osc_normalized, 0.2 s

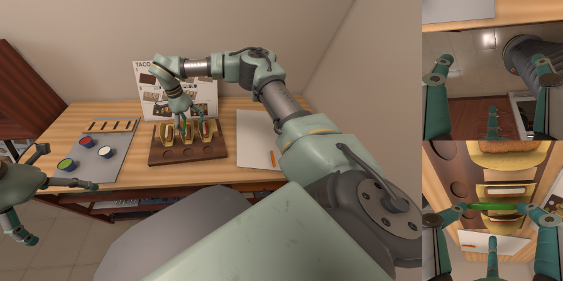R 539 -174 121, -11 -20 -97, 61 -79 10, 92, tips 0 -57 146, 47 28 147, -42 24 147. L 381 261 168, 0 0 -100, 0 -100 0, 142, tips 0 82 147, 71 -41 147, -71 -41 147. Base. Head -29 50. Camera 94 -36 554, 56 -31 -77, -48 -88 0

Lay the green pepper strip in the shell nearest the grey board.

[0.188, 0.195, -0.017, -0.018, 0.009, 0.027, -0.08, 0.000, 0.000, 0.000, 0.000, 0.000, 0.000, 0.000, 0.000, 0.000, 0.000, 0.000, 0.000, 0.000, 0.000, 0.000, -1.00, 0.000, 0.000, 0.000, 0.000, 0.000, 0.000, 0.000, 0.000, 0.000, 0.000, 0.000, 0.000, 0.000, 0.000]
